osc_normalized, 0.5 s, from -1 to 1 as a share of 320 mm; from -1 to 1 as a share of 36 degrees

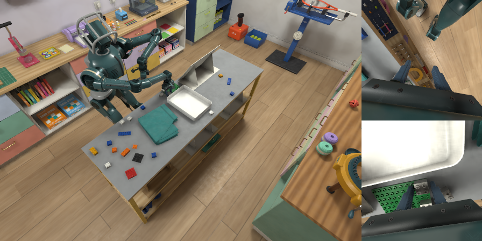R 498 113 827, 2 2 -100, -43 -90 -2, 42. L 281 108 908, 0 0 -100, -39 92 0, 54. Base. Camera 978 -1088 2114, -18 58 -80, 95 30 1

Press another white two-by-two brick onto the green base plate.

[0.036, -0.084, 0.139, -0.004, 0.020, -0.298, 0.23, 0.000, 0.000, 0.000, 0.000, 0.000, 0.000, 0.01, 0.000, 0.000, 0.000]
